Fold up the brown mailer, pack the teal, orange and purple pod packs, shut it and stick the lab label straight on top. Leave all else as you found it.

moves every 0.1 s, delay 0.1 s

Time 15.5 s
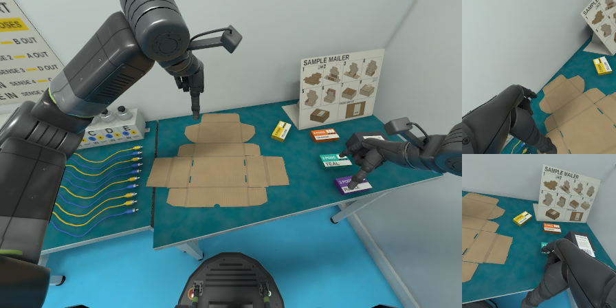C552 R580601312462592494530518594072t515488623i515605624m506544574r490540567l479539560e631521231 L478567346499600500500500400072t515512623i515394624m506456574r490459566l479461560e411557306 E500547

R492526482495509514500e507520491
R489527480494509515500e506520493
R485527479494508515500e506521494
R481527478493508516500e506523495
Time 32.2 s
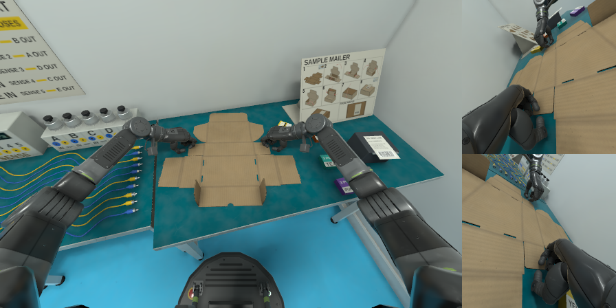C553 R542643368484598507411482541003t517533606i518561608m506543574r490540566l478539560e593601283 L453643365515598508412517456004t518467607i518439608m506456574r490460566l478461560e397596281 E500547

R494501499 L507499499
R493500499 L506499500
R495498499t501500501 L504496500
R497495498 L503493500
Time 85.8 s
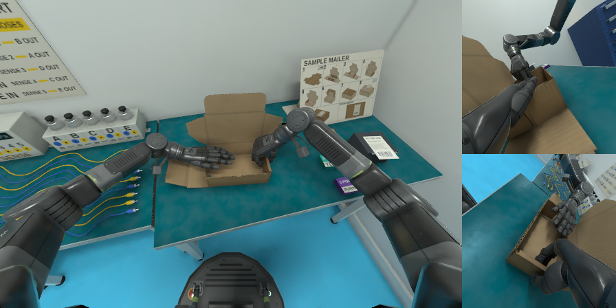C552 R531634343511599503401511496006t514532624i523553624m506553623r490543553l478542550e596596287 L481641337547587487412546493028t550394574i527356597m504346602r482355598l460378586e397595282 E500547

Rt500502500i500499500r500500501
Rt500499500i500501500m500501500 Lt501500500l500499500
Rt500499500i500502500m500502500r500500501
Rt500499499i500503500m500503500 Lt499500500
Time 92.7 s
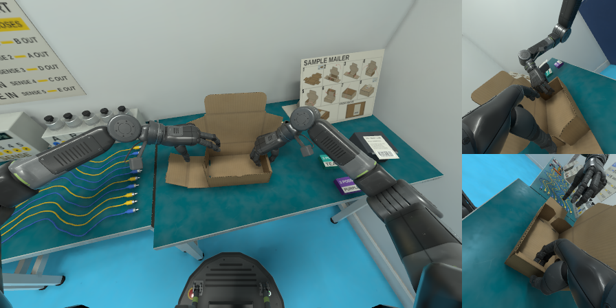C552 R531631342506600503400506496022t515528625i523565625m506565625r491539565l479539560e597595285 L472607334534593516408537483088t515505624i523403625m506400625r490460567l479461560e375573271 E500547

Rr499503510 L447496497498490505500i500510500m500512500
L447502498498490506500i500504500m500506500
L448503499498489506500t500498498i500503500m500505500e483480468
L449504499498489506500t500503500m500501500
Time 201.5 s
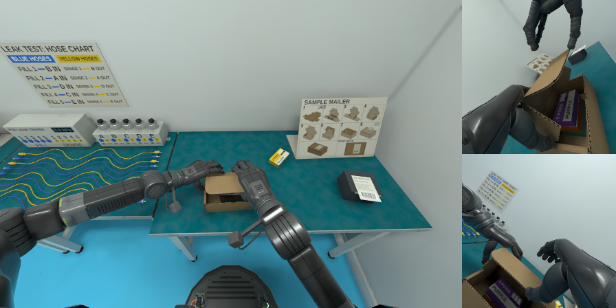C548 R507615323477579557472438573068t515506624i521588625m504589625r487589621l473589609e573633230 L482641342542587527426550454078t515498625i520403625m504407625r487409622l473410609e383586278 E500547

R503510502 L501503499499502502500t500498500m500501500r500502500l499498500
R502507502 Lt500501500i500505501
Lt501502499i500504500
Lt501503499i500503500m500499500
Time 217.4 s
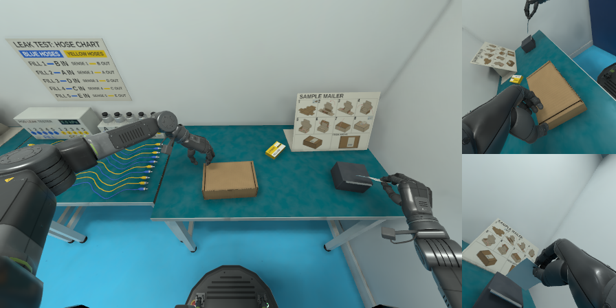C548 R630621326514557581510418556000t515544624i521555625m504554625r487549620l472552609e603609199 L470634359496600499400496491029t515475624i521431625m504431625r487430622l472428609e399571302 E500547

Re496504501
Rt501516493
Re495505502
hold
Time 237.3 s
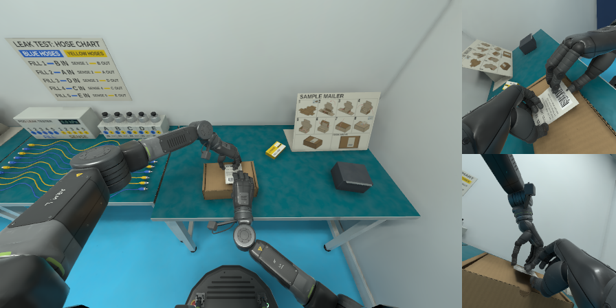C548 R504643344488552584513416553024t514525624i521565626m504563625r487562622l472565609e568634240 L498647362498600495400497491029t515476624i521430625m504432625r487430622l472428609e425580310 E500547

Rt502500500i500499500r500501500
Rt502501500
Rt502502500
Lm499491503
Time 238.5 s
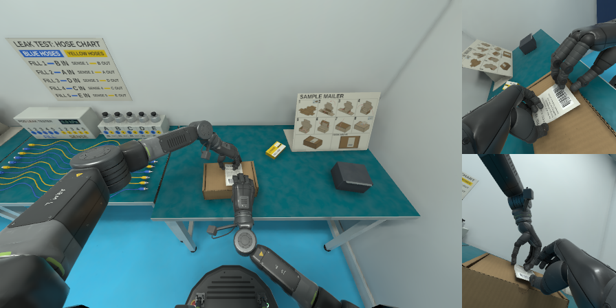C548 R504641339488552584513417554019t516529625i521563625m504563625r487564622l472566609e569634236 L498646362498600495400497491030t515476624i521430625m504430625r487430622l472428609e425580310 E500547

R502492479
R502492478
R502493482
R501497491
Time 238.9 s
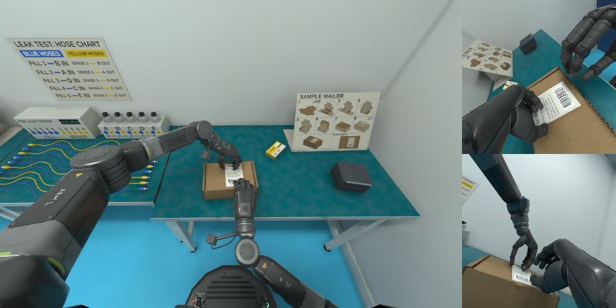C548 R505639331488552584513417554018t516530625i521563625m504563625r487564622l472566609e571633230 L498646362498600495400497491030t515476624i521430625m504430625r487430622l472428609e425580310 E500547

Lm500492503
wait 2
Lm499492504
hold
R509494496499497498500t499495500i500505500m500505500r500505500l500506500e515496499 L500500496e497496501
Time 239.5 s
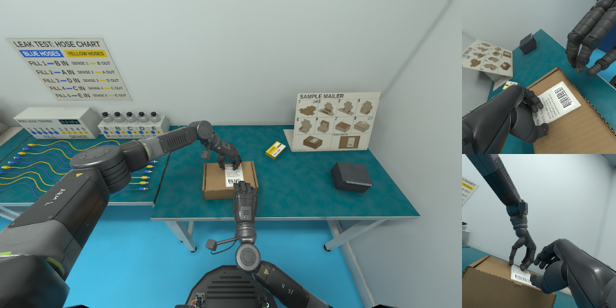C548 R505638330488552584513417553018t516530625i521563625m504563625r487564622l472566609e571633229 L498646362498600495400497491030t515476624i521430625m504431626r487430622l472428609e425580310 E500547

R523484489497492495500t499489500i500511500m500511500r500511500l500511500e539489494 L501494491e491492500
R539478487496488493500t500485500i500515500m500516500r500515500l500515500e561479493 L502493485m500492502
R548480493495486493500t500483500i500517500m500517500r500516500l500517500e571470498 L503497483m501497500
R552484500496485493500t500482500i500517500m500517500r500517500l501514499e574461506 L501503486m501506497
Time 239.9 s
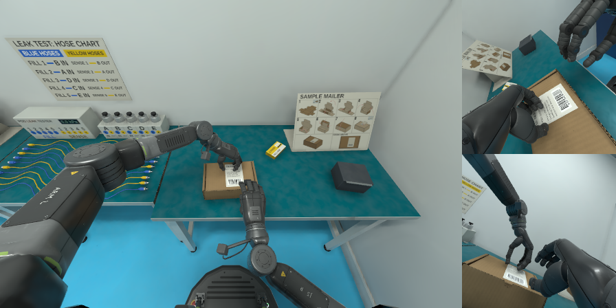C548 R514633326482557581501418558043t515518625i521576626m504576626r487577622l472579610e591626227 L498645358497600495400497491034t515476624i521430625m503423629r487430622l472428609e421577309 E500547

R553487504496485492500t500484500i500515500m500515500r500516500l501511498e574451511 L500508493m500507497
R553487505495486492500i500510500l500507498e571442512 L499508498m500506498
R553487505495486492500l499506498e564434510 Lm500503499
R542490504496489494500e546444506 L498499497
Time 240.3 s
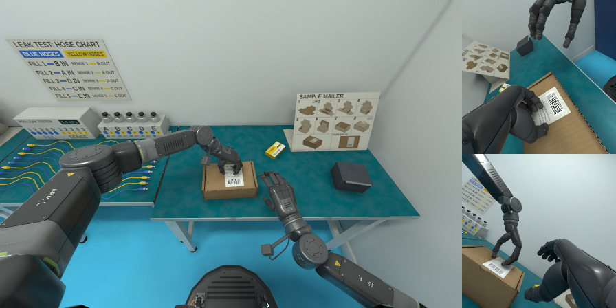C548 R534628327473564572481423561078t515500625i521594626m504593626r487594622l473594608e618605231 L498647356497600495400497491030t515476624i521430625m504430625r487430622l472428609e420579309 E500547

R522495502 L498493490
L499491485
L499495483
L500503486
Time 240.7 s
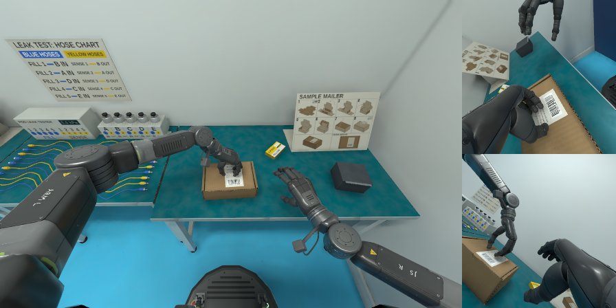C548 R543627327470567568474426562080t515499625i521594626m504594626r487595622l472596607e624597231 L498645352497600495400496491030t515476624i521430625m504431625r487430622l472428609e416577308 E500547

L500508492
L500507497
L500504500
L499498497
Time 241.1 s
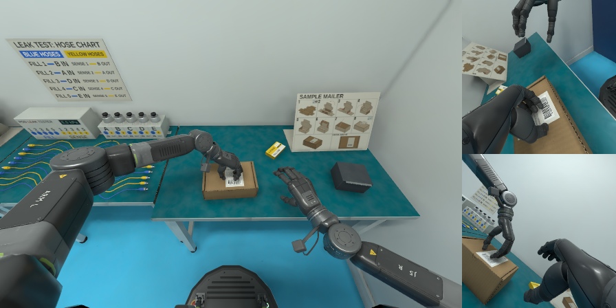C548 R543627327471567568474426562080t515499625i521594626m504594626r487595622l472596607e624597232 L498647350497600495400496491029t515476624i521430625m504432625r487430622l472428609e416579308 E500547

L499491492
L499490487m500498501
L500495486m500499500
L500504488
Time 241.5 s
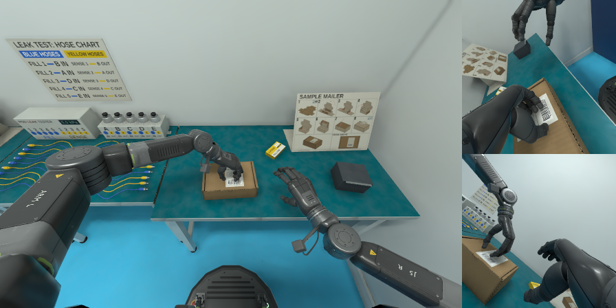C548 R543627327471567568474426562080t515499625i521594626m504594626r487595622l472596607e624597231 L499645346497600495400496491030t515476624i521430625m504430625r487430622l472428609e413577307 E500547

L500508493
L500508497
L499504500
L499498500
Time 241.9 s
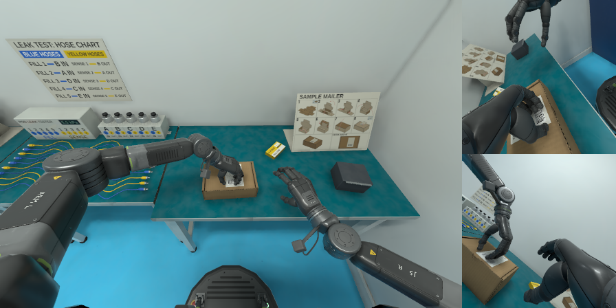C548 R543627327471567568474426562080t515499625i521594626m504594626r487595622l472596607e624597232 L499647344497600495400496491030t515476624i521430625m504431624r487430622l472428609e413579307 E500547

L498492500e498493502
L499489500m500500501
hold
hold
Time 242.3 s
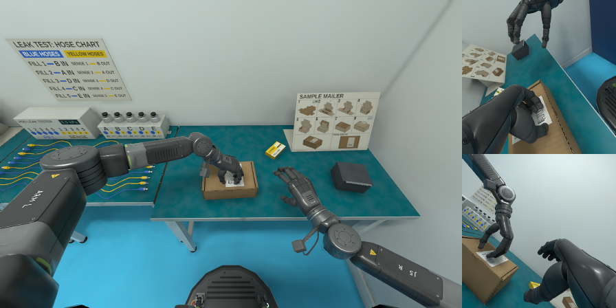C548 R543626327471567568474426562080t515499625i521594626m504594626r487595622l472596607e624597232 L499645344497600495400496491030t515476624i521430625m504430625r487430622l472428609e412576307 E500547

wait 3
L499499500
L498499500
hold
hold
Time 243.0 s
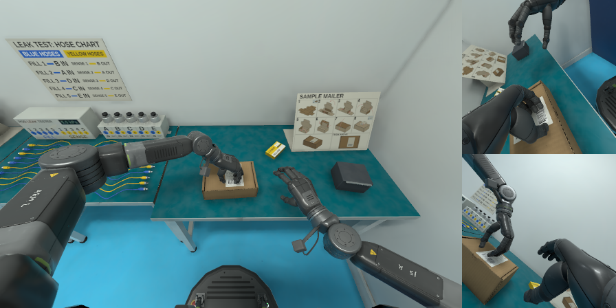C548 R543626327471567568474426562080t515499625i521594626m504594626r487595622l472596607e624597232 L498644344497600495400496491030t515476624i521430625m504431626r487430622l472428609e412576307 E500547

hold
L494481499501496497500t500506500i500495500m500494500r500495500l500495500
L486465499502493495500t500511500i500489500m500489500r500489500l500491500
L469463499503491494500t500516500i500484500m500484500r500484500l500484500
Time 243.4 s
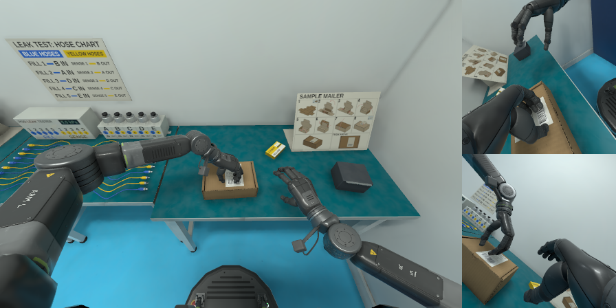C548 R543626327471567568474426562080t515499625i521594626m504594626r487595622l472596607e623597231 L496638344500600496401500487040t515481624i521425626m504425626r487425622l472423609e407573305 E500547

L456477497503492494500t500518500i500483500m500483500r500485500l501486499e454488475
R498499499 L447486497503492494500r500488499
L446489497503492494500l500495498
L447492497502492494500
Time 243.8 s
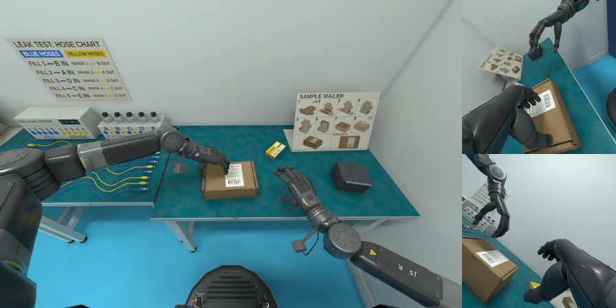C548 R543626327471567568474426561080t515499625i521594626m504594626r487595622l472596607e624597232 L479631344508600501403508476074t515498624i521409626m504409626r487408621l474411609e390570294 E500547

L446491497502492494500
L448492497502492494500
L449492498503492495500e471493462
L455493498503493495500e477492467
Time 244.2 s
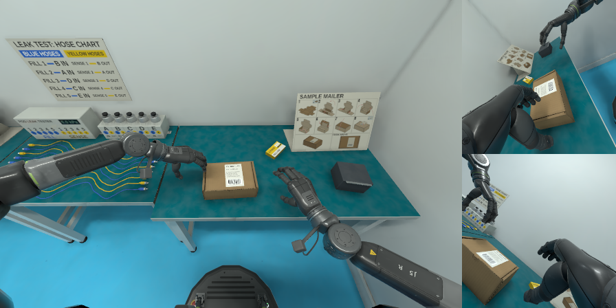C548 R543626327471567568474426561080t515499625i521594626m504594626r487595622l472596607e624597232 L459628343516599506408517466075t515499624i521409626m504408626r487407621l473409608e376569279 E500547

L463493498502494496500
L478496499
hold
hold
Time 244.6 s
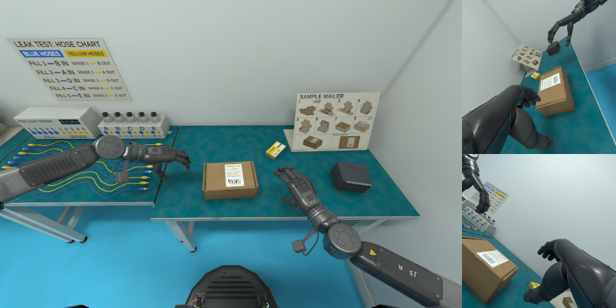C548 R543626327471567568474426561080t515499625i521594626m504594626r487595622l472596607e624597232 L449626343519598508410521461075t515499624i521409626m504408626r487407621l473409608e372567272 E500547

hold
hold
hold
hold
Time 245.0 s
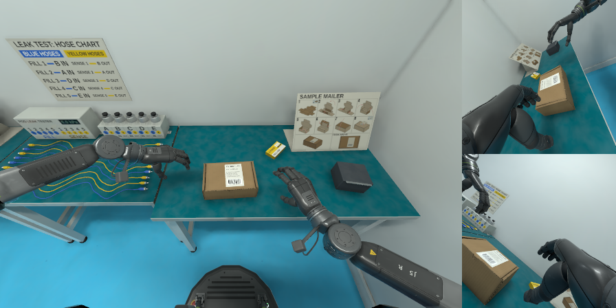C548 R543626327471567568474426561080t515499625i521594626m504594626r487595622l472596607e624597232 L449626343519598508410521461075t515499624i521409626m504408626r487407621l473409608e372567272 E500547

hold
hold
hold
hold
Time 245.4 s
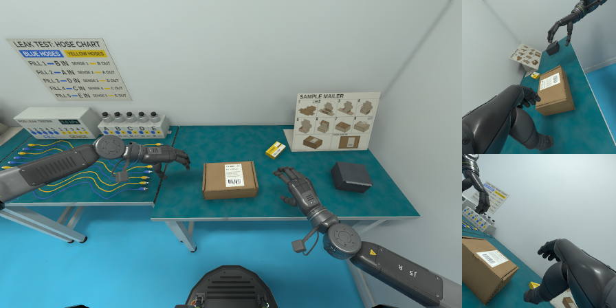C548 R543626327471567568474426561080t515499625i521594626m504594626r487595622l472596607e624597232 L449626343519598508410521461075t515499624i521409626m504408626r487407621l473409608e372567272 E500547

hold
hold
hold
hold
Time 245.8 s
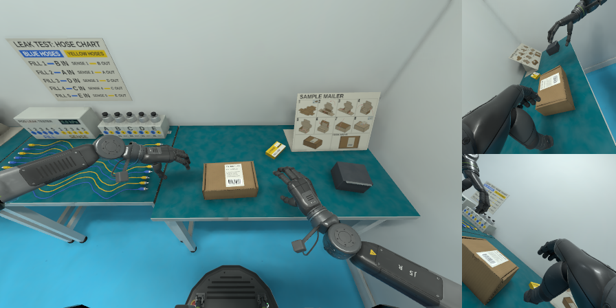C548 R543626327471567568474426561080t515499625i521594626m504594626r487595622l472596607e624597232 L449626343519598508410521461075t515499624i521409626m504408626r487407621l473409608e372567272 E500547

done
